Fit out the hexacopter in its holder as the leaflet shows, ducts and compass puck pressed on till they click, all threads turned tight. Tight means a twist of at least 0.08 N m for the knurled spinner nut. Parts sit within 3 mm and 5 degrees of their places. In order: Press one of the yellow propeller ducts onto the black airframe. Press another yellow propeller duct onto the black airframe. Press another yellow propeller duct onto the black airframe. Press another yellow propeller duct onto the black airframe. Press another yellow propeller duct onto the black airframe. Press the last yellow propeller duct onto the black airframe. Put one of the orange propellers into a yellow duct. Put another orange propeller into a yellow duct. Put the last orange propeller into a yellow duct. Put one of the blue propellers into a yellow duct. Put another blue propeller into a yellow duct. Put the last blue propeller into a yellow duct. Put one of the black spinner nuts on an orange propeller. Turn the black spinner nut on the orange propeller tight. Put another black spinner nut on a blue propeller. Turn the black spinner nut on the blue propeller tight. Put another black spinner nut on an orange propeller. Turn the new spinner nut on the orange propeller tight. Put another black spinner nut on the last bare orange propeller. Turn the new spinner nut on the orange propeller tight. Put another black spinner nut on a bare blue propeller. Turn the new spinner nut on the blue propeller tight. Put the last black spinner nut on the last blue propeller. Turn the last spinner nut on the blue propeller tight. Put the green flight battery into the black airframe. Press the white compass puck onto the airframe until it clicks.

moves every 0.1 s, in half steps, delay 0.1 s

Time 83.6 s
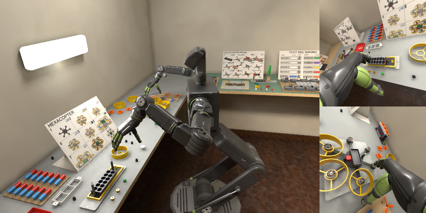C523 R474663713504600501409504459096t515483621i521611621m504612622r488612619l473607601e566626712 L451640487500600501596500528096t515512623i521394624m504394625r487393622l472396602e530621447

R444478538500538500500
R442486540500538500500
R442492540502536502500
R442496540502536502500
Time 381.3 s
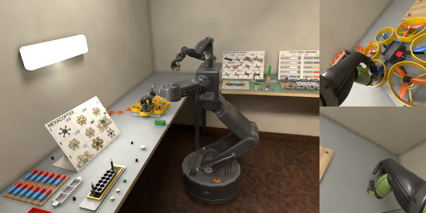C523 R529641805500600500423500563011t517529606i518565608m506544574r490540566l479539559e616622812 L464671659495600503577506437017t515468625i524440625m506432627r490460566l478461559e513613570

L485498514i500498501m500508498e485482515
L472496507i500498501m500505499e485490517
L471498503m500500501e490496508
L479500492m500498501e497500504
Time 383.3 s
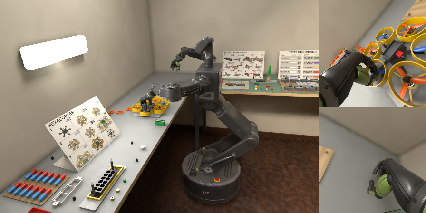C523 R529641805500600500423500563011t517529606i518565608m506544574r490540566l479539559e616621812 L464671659495600503577506437017t515468625i523441625m506432627r490460566l478461559e513613570

L485498503i500497501m500507498
L477498492m499506498
L483498483
L490498486
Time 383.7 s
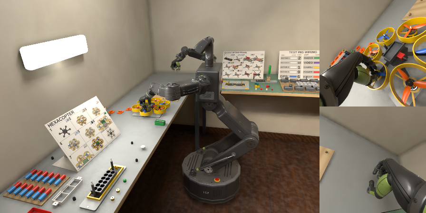C523 R529641806500600500423500563011t517529606i518565608m506544574r490540566l479539559e616621812 L461671659495600503577506437015t515469625i523438625m506439624r490460566l478461559e511612572

Lm500499501
Lm500498501
Lm500498501
L502500502
L506500513
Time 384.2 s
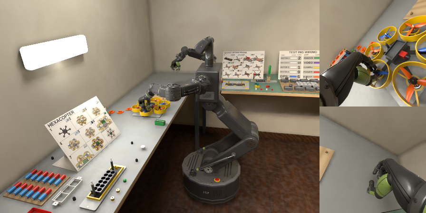C523 R529641806500600500423500563011t517529606i518565608m506544574r490540566l479539559e616621812 L460671658495600503577506437015t515469625i523438625m506439625r490460566l478461559e512612571

L508500524e485486515
L497498518
L484496507
L485498495
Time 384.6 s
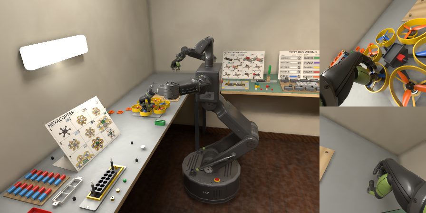C523 R529641806500600500423500563011t517529606i518565608m506544574r490540566l479539559e616621812 L460671662495600503577506437016t516469625i523438625m506438625r490460566l478461559e509610574

L488498486t499498499
L485498483t497496499
L483498483t495496498
L488500475t493494498
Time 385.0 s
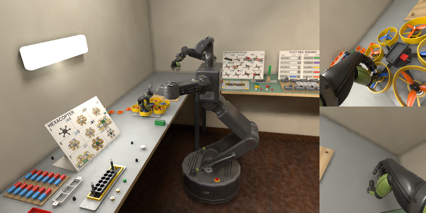C523 R529641806500600500423500563011t517529606i518565608m506544574r490540566l479539559e616621812 L459671660495600503577506437020t520473625i523438625m506438625r490460566l478461559e510611574

L498500469t494491498
L511500472t498495499
L519500477t501500500
L518500493t502502501
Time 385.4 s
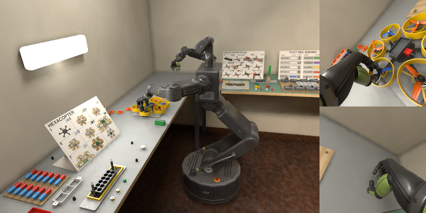C523 R529641805500600500423500563011t517529606i518565608m506544574r490540566l479539559e616621812 L458671654495600503577506437013t513466624i523438625m506438625r490460566l478461559e514613570

L516500511
L517500517
L521500518i501504499
L521498518i500506498
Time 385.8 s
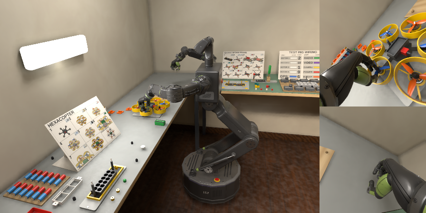C523 R529641805500600500423500563011t517529606i518565608m506544574r490540566l479539559e616621812 L461672655495600503577506437018t515468624i523433626m506438625r490460566l478461559e514613569

L517498517i500508498
L519498518
L521498516i500502500
L504498511i500498501m501506498
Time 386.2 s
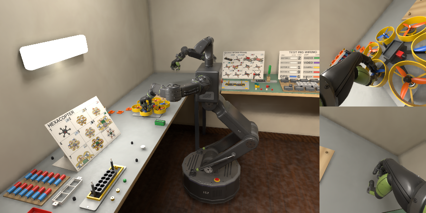C523 R529641805500600500423500563011t517529606i518565608m506544574r490540566l479539559e616621812 L464671658495600503577506437017t515469624i524440625m506433627r490460566l478461559e512613571

L485498503m501507498e492486509
L479498492m500506498e497492506
L483498485m500504498
L490498488
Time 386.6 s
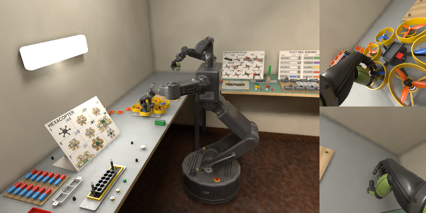C523 R529641806500600500423500563011t517529606i518565608m506544574r490540566l479539559e616621812 L462671659495600503577506437015t515469624i524438626m507438625r490460566l478461559e511611572

L497498493m499500500
L500498498m500498501
Lm500497501
L500500500500494500500
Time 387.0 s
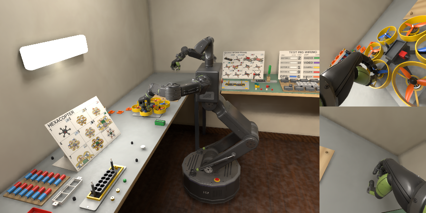C523 R529641805500600500423500563011t517529606i518565608m506544574r490540566l479539559e616621812 L461671658495600503577506437015t515469625i524438626m506440624r490460566l478461559e512612571

L502500500500466500500e488508508
L502500500500434500500
L500500500500416502500
L500498502500404502500i500499500
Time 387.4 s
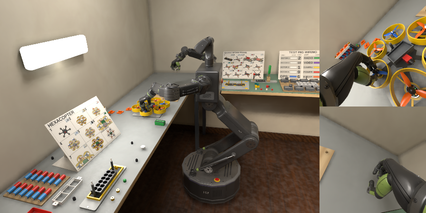C523 R529641805500600500423500563011t517529606i518565608m506544574r490540566l479539559e616622812 L461672658495600502591505458016t515468625i524438626m507438625r490460566l478461559e509612574

L501498504500392502500
L499500504500388502500
L501502504498384502500
L501502504498384500500e457468622
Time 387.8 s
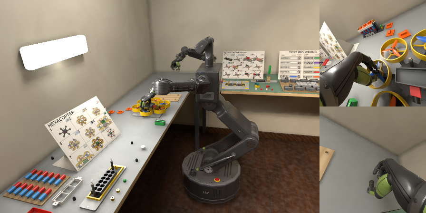C523 R529641806500600500423500563011t517529606i518565608m506544574r490540566l479539559e616622812 L461672658494600498593506535016t515468624i524438625m507438625r490460566l478461559e495609593

L499500504498396500500e479440614
L500500502498438500500t502502500
L500500500500480500500
Lt502502500
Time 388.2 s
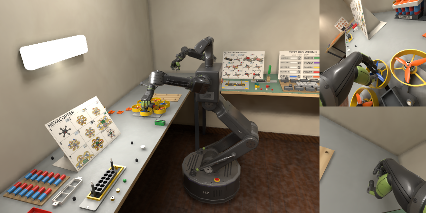C523 R529641806500600500423500563011t517529606i518565608m506544574r490540566l479539559e616622812 L461672660496600494549507587016t514468624i524437626m507438625r490460566l478461559e489601614

Li499501500
hold
Lt500496500i500505500m500505500
hold
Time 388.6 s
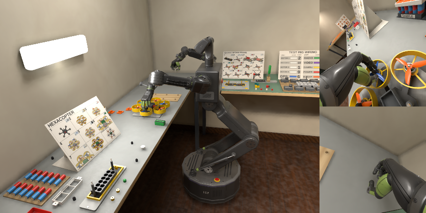C523 R529641806500600500423500563011t517529606i518565608m506544574r490540566l479539559e616622812 L461672659496600494548507588016t515469624i523438626m507438625r490460566l478461559e489601614

L501500496502502498500i500506499m500505500
L501500496502504498500t500495500i500506500m500499500
L503500496500516498500i500501500e504494491
L503502496500552498500t501497499i499502499m500503499
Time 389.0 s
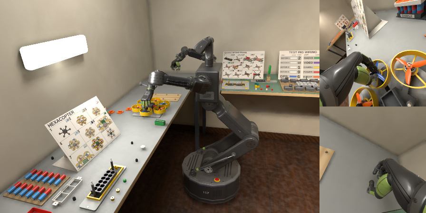C523 R529641806500600500423500563011t517529606i518565608m506544574r490540566l479539559e616622812 L461672659497600495549506587009t515466624i524443626m507440626r490460566l478461559e489601613

L503502494500590500500t501493497i499504498m499507498r500500497l501499498
L503500493502610500500t501488495i499506497m499509496e539496399
L503500493502614498500m499506498r500500497l501499497e552508386
L501498494502614498500t499488496i499506498m500505498r500500497e563522382
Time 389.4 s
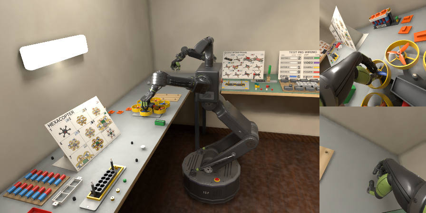C523 R529641806500600500423500563011t517529606i518565608m506544574r490540566l479539559e616621812 L461672659495600497589506545005t516464624i524445625m506443625r490460564l479460558e494600599

L501498494502610500500r500500497l500500498
L499498494502596502500i498506498r500500497l500500498
L499498496502584500500r500500497l500500498
L499498496502574500500
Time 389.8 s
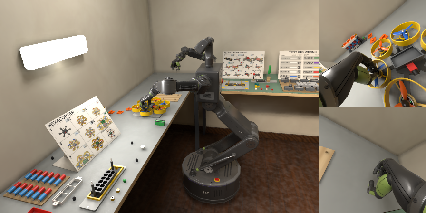C523 R529641805500600500423500563011t517529606i518565608m506544574r490540566l479539559e616622812 L461672658495600502592505461003t518462623i524444625m506443625r490460560l479460555e510607575

L498498498502546500500t498490497m500506498r500499497l500499498
L498498498502516500500
Lt496492498i499505499m500505498l500499498
L500498500500498500500t495492497r499499499
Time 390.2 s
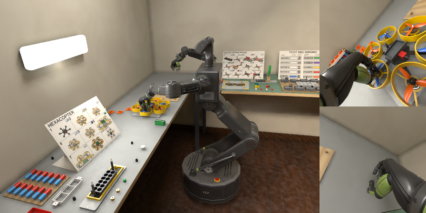C523 R529641806500600500423500563011t517529606i518565608m506544574r490540566l479539559e616622812 L461672658496600504577506437003t520462623i523445625m506444625r490459557l479459552e512609572

Ll500499499
Lr500499499
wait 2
L501500496500498500500t497495498i500502499m500503499
L499500494500490500500t500499500i500501500m500501500e501512496
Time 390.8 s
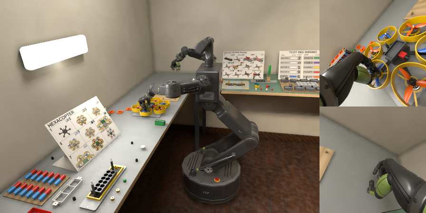C523 R529641806500600500423500563011t517529606i518565608m506544574r490540566l479539559e616622812 L461672658496600504578506438003t520462624i523445625m506444625r490458556l478458551e512609572

L501500494500460500500t500502500i500498500m500498500e489520506
L501498496500430500500t499504500i499496500m500496500e469522525
L500498498500412500500t499504500m500496500
L502498502500400500500t500502500
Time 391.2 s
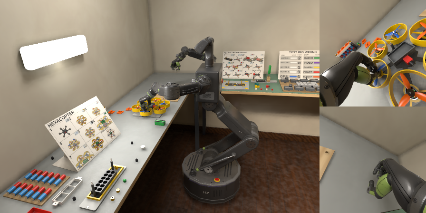C523 R529641806500600500423500563011t517529606i518565608m506544574r490540566l479539559e616622812 L461672658495600502593506463009t520464624i524441626m506441625r490458556l478458551e509612574

L501498504498390502500m500499500
L501500504498388502500e433472618
L501500504498386500500e447472622
L499500504498384500500t498501501i500498500m500499500r500501502l501502503e463460621
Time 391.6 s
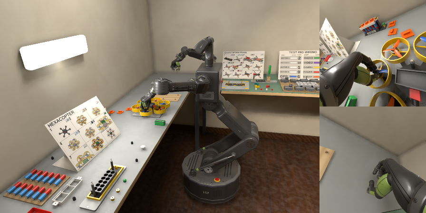C523 R529641806500600500423500563011t517529606i518565608m506544574r490540566l479539559e616621812 L461672658494600499591506540012t520466624i523440626m506439625r490458556l478458551e494608594

L500498502498406500500t497502501r500502506l500501503e480462594
L500494500498450500500t497502500i501498500l500502505
Lt497501500l500501503
Lr500500502l500500503
